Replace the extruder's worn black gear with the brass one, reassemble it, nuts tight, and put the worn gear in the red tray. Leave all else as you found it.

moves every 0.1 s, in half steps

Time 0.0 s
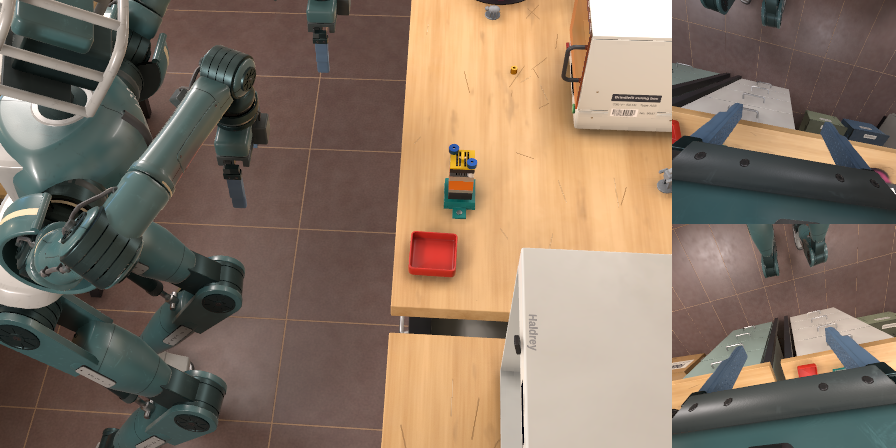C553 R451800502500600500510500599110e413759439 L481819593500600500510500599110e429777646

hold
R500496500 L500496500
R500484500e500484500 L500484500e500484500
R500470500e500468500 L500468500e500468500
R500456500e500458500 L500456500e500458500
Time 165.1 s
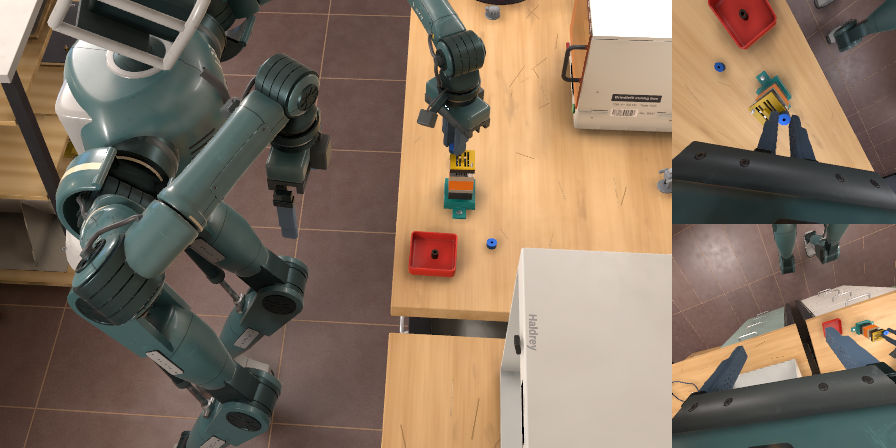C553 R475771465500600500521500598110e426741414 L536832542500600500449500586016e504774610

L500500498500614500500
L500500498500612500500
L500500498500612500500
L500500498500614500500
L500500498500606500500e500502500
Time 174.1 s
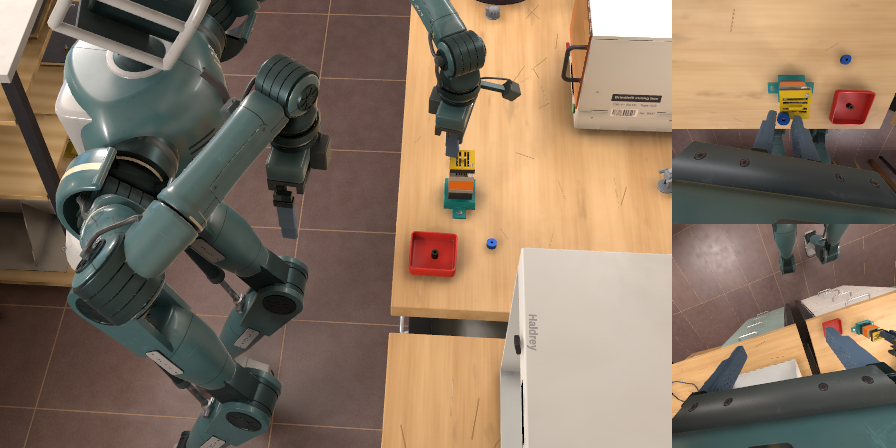C553 R475771465500600500521500598110e426741414 L536832542500600500468500405022e502767608

L500500500500388500500
L500500500500386500500
L500500500500386500500e496482494
L500500500500388500500
L500498500500388500500
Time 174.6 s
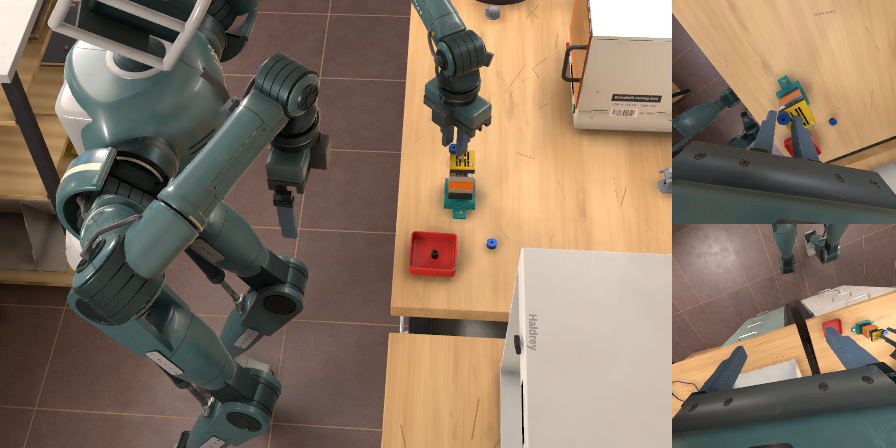C553 R475771465500600500521500598110e426741414 L536832542500600500574500432022e501763607

L500500500500386500500
L500500500500394500500
L500500500500434500500
L500500500500476500500
hold
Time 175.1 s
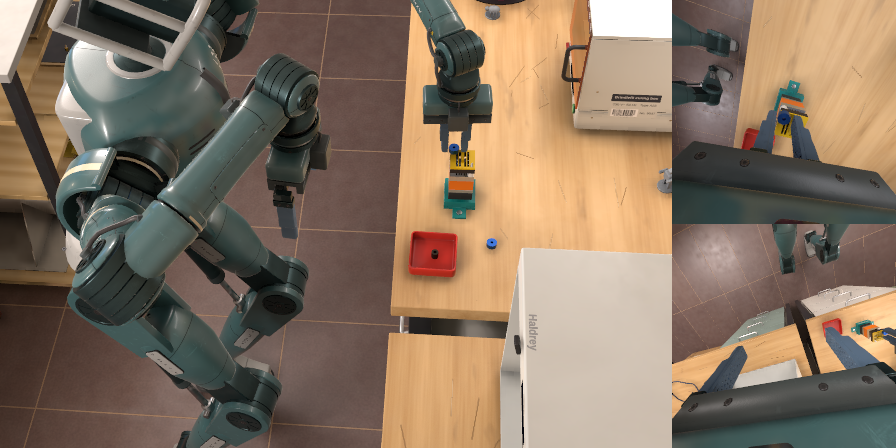C553 R475771465500600500521500598110e426741414 L536832542501600500600499498022e501760606

hold
L500500500500508500490
L500500500500520500500
L500500500500554500500e502502500
L500500500500590500500
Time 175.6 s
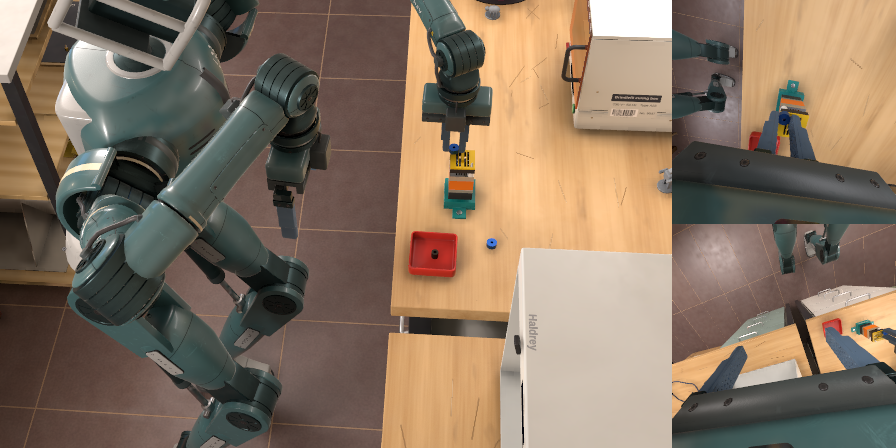C553 R475771465500600500521500598110e426741414 L536832542500600500599500486016e501760606

L500500500500610500500
L500500500500614500495
L500500500500614500500
L500500500500612500500
L500500500500612500500
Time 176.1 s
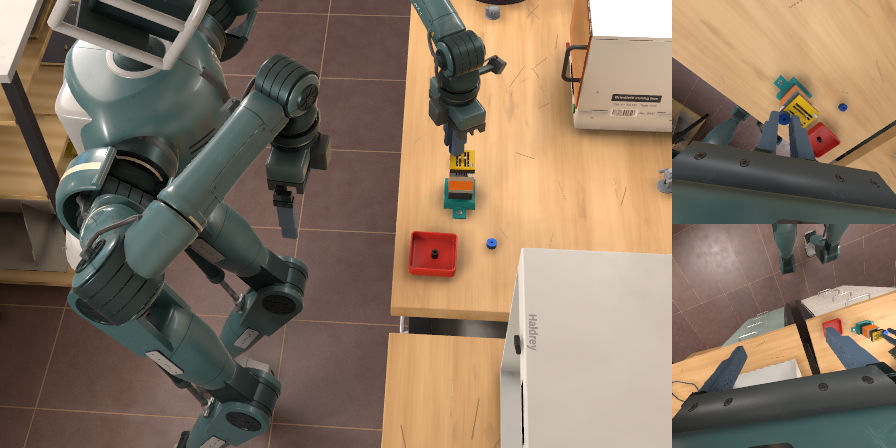C553 R475771465500600500521500598110e426741414 L536832542500600500532500405016e502765608

L500500498500614500500e502508500
L500500498500614500500
L500500498500612500500
L500500498500612500500
L500500498498614500500
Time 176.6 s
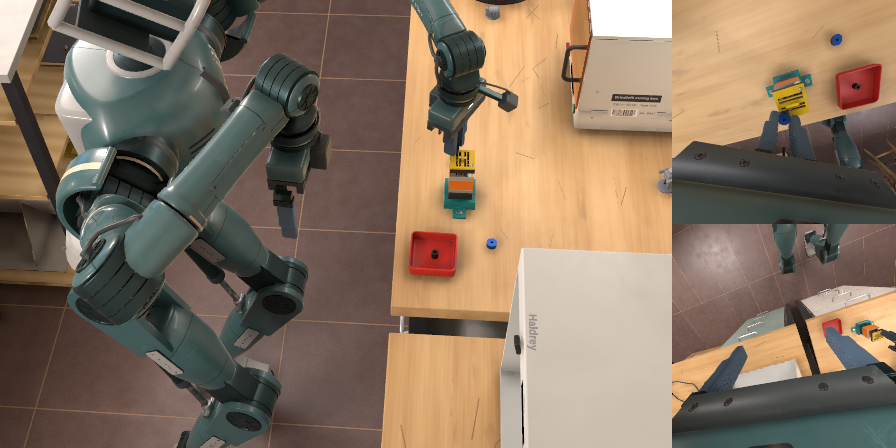C553 R475771466500600500521500598110e426741414 L536832542500600501434500425016e503768609

L500500498498614500500
L500500498500614500500e502506498
L500500498500614500500
L500500498500612500500
L500500498498612500500
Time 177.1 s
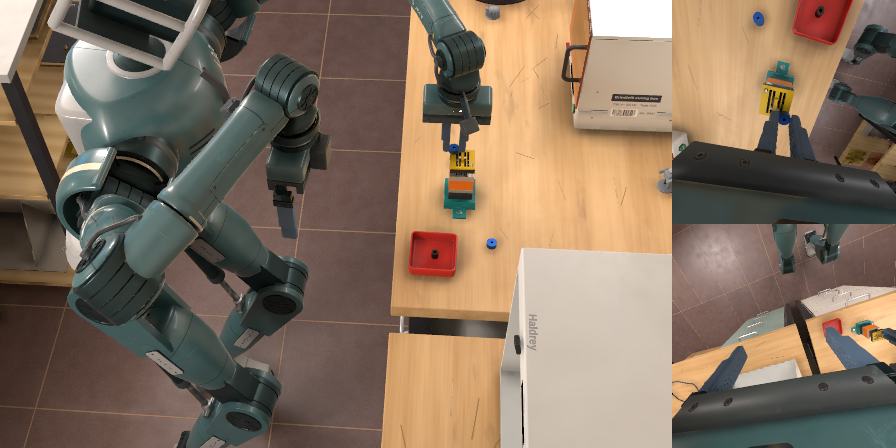C553 R475771465500600500521500598110e426741414 L536832542500600501402500520016e503771609

L500500498498614500500
L500500498500614500500
L500500498500612500500e502506498
L500500498500612500500
L500498498500614500500
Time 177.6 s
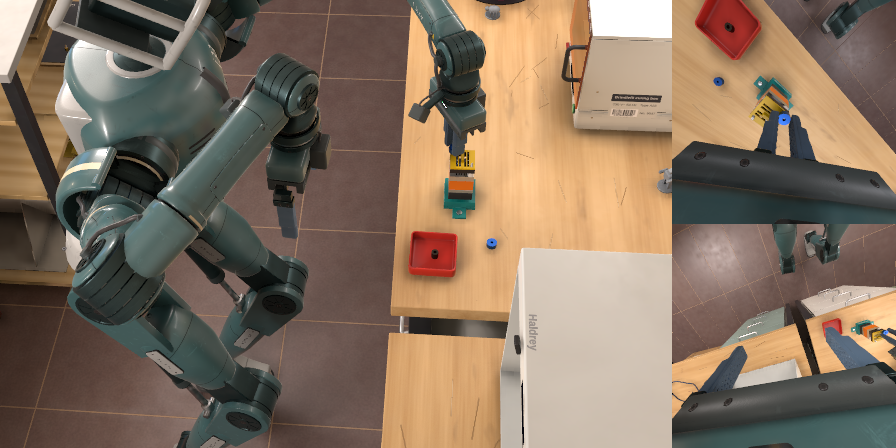C553 R475771465500600500521500598110e426741414 L536832542500600500468500595016e504774610

L500498498500614500500
L500498498500612500500e500502500
L500498498500614500500
L500498498500606500500
L500498498500566500500
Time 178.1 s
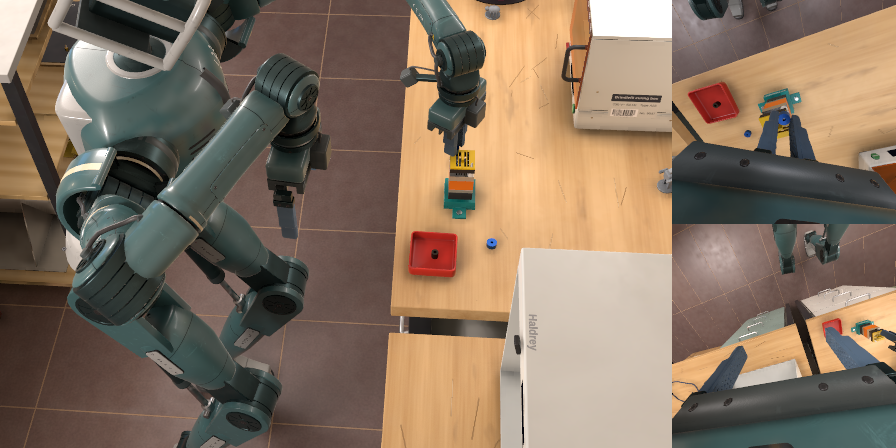C553 R475771465500600500521500598110e426741414 L536832542500600500565500576016e504776610

L500498498500524500510
L500498498500498500506
L500500500500480500500
L500502502500444500500
L500502502500408500500e498490502
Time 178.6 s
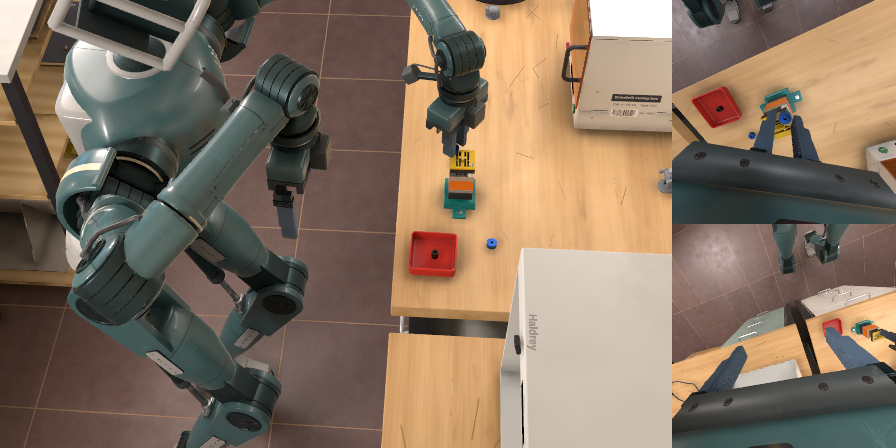C553 R475771465500600500521500598110e426741414 L536832542500600500558500582022e504776610

L500500500500392500500
L500498498500388500500
L498500500500386500500
L500500500500386500500
L500500500500388500500e498488498
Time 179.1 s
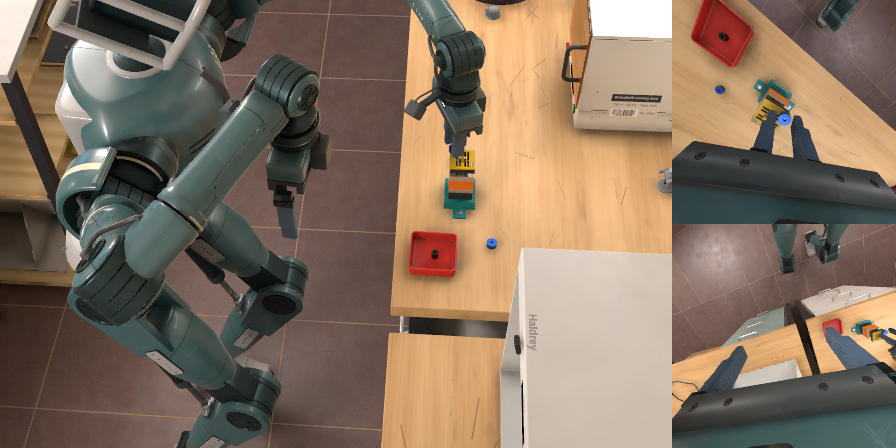C553 R475771465500600500521500598110e426741414 L536832542500600500460500592022e504774610

L500500500500388500500
L500500500500388500500
L500500500498386500500
L500500500500386500500e498488498
L500500502500388500500
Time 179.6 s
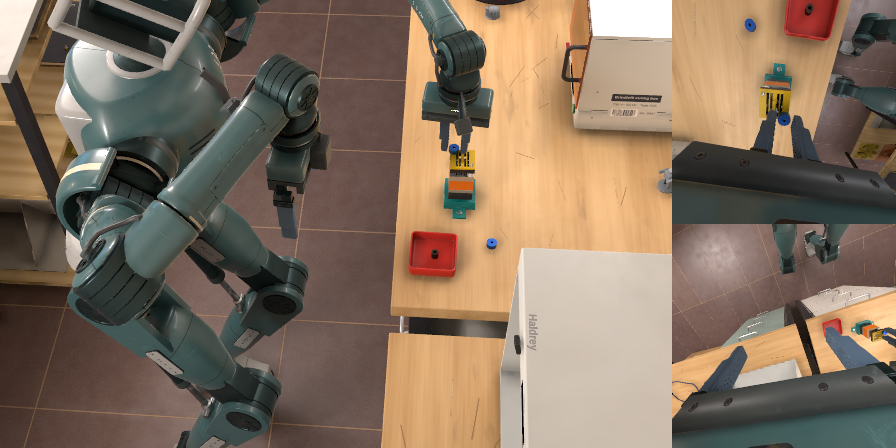C553 R475771465500600500521500598110e426741414 L536832542500600500402500521022e503771609

L500500500500388500500
L500502500500386500500e498486496
L500500500500386500500
L500498500500388500500
L500500500500388500500
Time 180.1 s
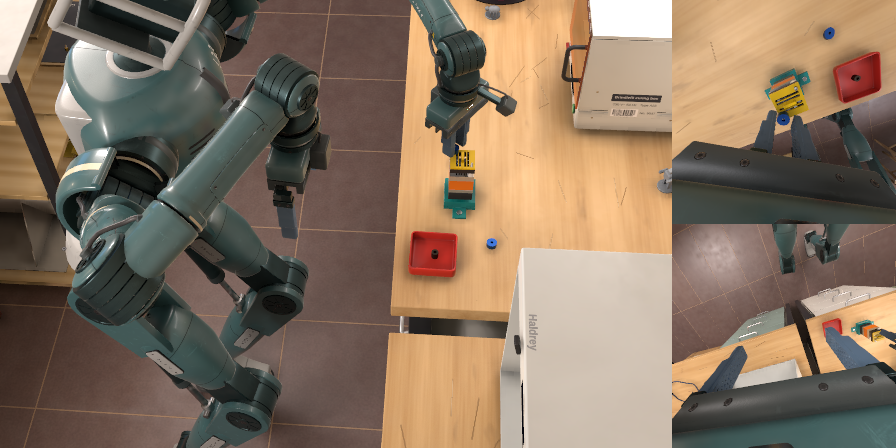C553 R475771465500600500521500598110e426741414 L536832542500600500441500420022e503768609

L500500500500388500500
L500500500500386500500e496482496
L500500500500386500500
L500500500500388500500
L500500500500388500500
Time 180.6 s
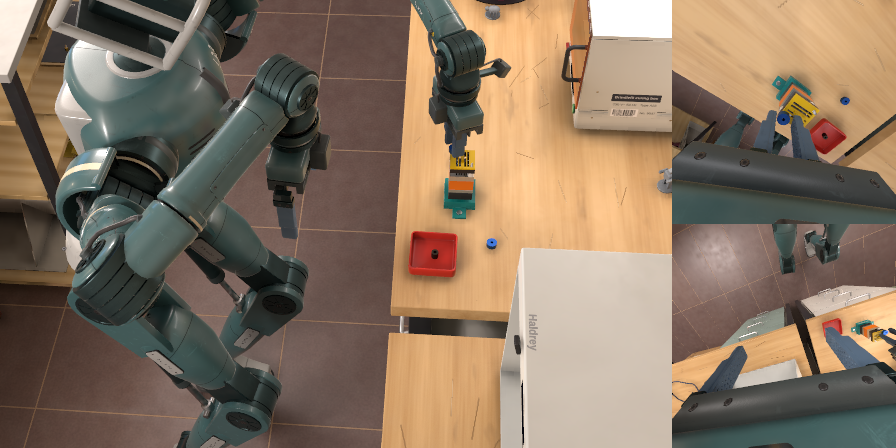C553 R475771465500600500521500598110e426741414 L536832542500600500540500408022e502765608

L500500500500388500500
L500500500500386500500e496482492
L500500500500386500500
L500500500500394502500
L500500502500434502500
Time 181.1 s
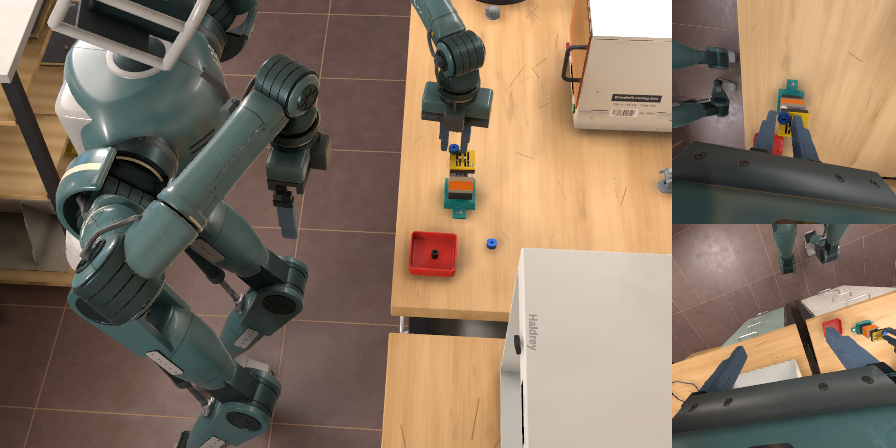C553 R475771465500600500521500598110e426741414 L536832542500600500599500487022e501761606

L500500500500476500500
hold
hold
L500500500500508500490
L500500500500520500500
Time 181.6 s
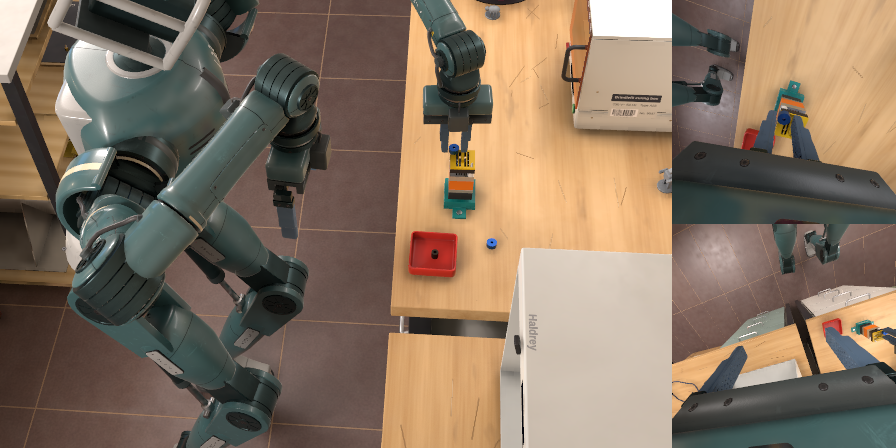C553 R475771465500600500521500598110e426741414 L536832542500600500600500497022e501760606

L500500500500550500500
L500500500500582500500
L500500500500600500500e502510504
L500500500500602500500
L502500500500602500500
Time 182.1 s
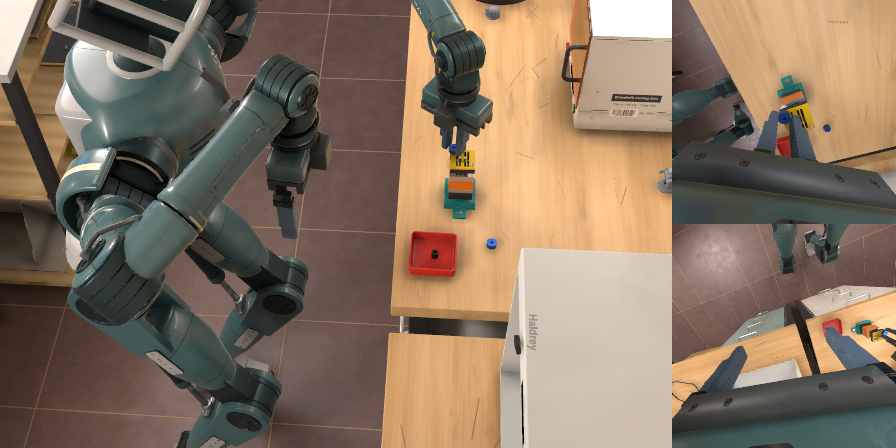C553 R475771465500600500521500598110e426741414 L535832541500600500572500431016e502763607

L504500502500602498500
L504500500500602498500
L504500500500602498495
L504500500498604500500e502508504
L504500498498602500500
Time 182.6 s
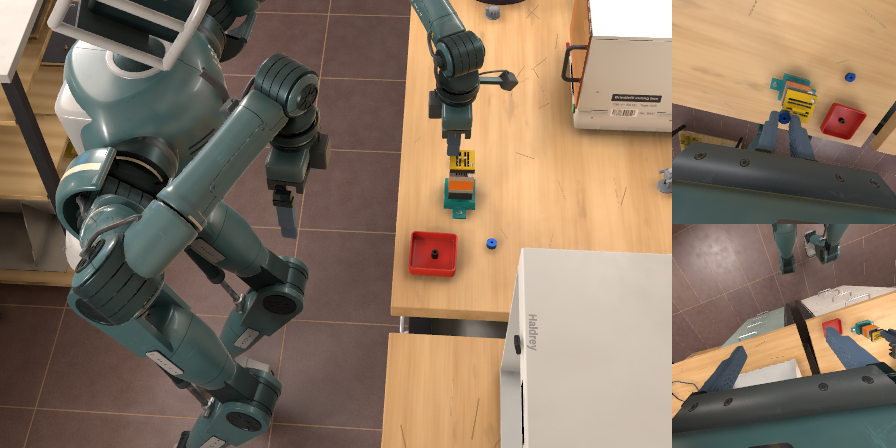C553 R475771466500600500521500598110e426741414 L535832542499600500485500401016e502767608

L504500498498602498500
L504500498498602498500
L504500496498604498500
L504500496498604500500
L502500496498604500500
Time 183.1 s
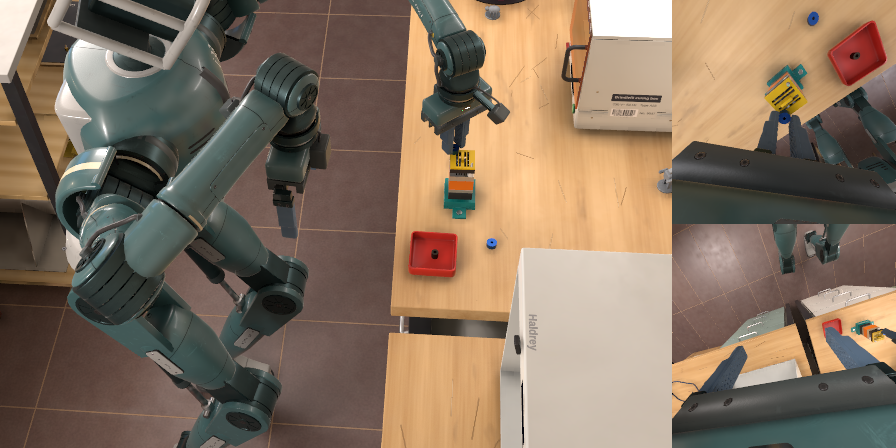C553 R475771466500600500521500598110e426741414 L535832542499600501411500455016e503770609

L502500494498596498500e500504502
L502500494498560498500
L500500494498522500510
L500500494498498500506
L500500496500482500500
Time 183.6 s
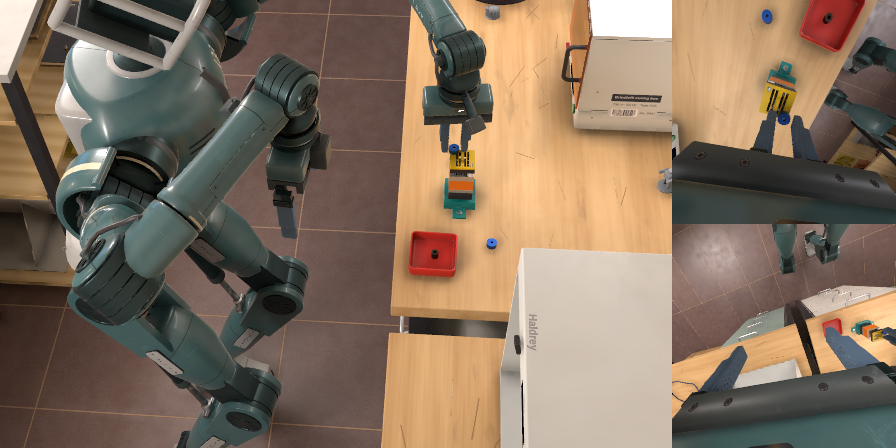C553 R475771465500600500521500598110e426741414 L536832542500600500400500497022e503771609

L500500500500448500500
L500498500500416500500
L500498500500400500500
L500500500500398500500e498486496
L500502500500398500500
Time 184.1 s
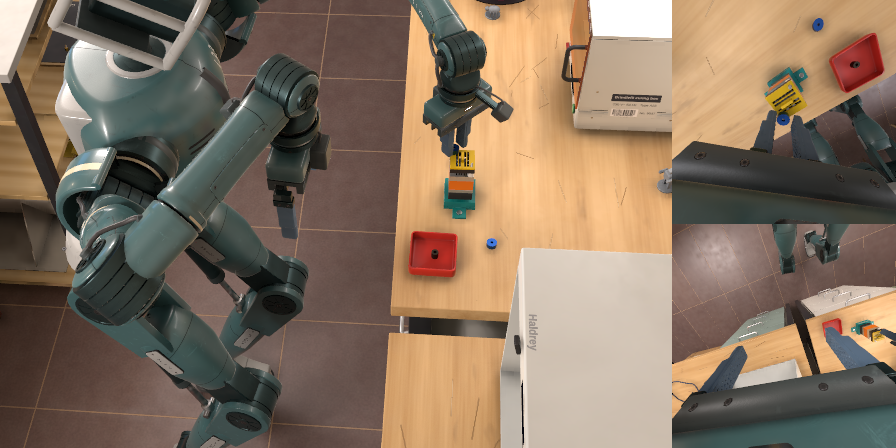C553 R475771465500600500521500598110e426741414 L536832542500600500427500432022e503769609

L500502500500398500500
L500502500500398500500
L500502500500406500500
L500504500500440500500
hold
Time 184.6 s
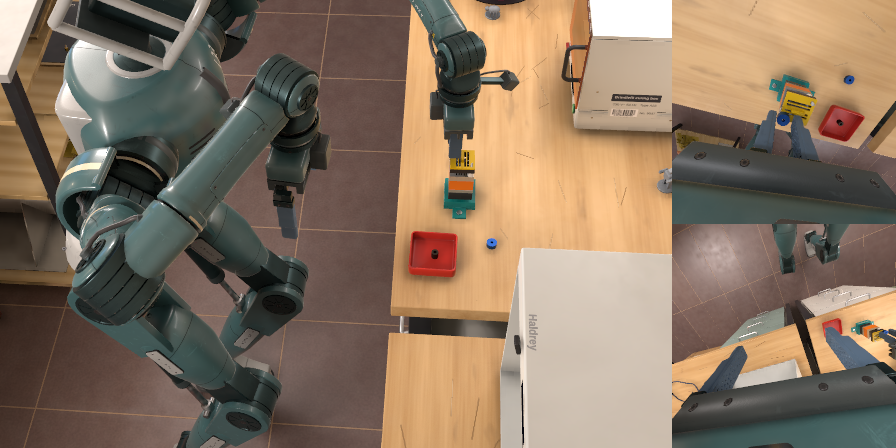C553 R475771465500600500521500598110e426741414 L536833542500600500497500400022e503767608

hold
L500500500500500500500
hold
hold
L500500500500500500478
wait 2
